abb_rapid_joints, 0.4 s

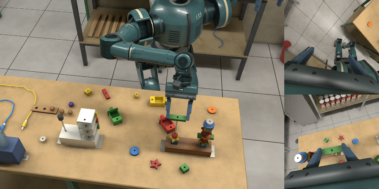R joints 118 41 -103 91 -103 88 77, 583 -263 222, 50 -29 -82, -49 -87 1, 63. L joints 13 139 22 102 -32 107 -154, 272 315 376, 0 0 -100, 0 -100 0, 110. Torso joints 327. Base. Camera 1172 -633 1114, -62 24 -75, 36 93 0
T_ROB_R: MoveAbsJ [118.3,40.6,-103.1,91.1,-103.0,88.2,77.1], vmax, fine, tool0;
T_ROB_R: g_MoveTo 63.4;
T_ROB_L: MoveAbsJ [13.1,139.0,22.2,101.6,-32.0,107.2,-154.5], vmax, fine, tool0;
T_ROB_L: g_MoveTo 110.0;
Set_torso [327.5];
Set_base [0.0,0.0,0.0];

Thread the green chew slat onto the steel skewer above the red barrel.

T_ROB_R: MoveAbsJ [116.8,42.2,-104.3,95.1,-107.1,85.8,80.3], vmax, fine, tool0;
T_ROB_R: g_MoveTo 58.8;
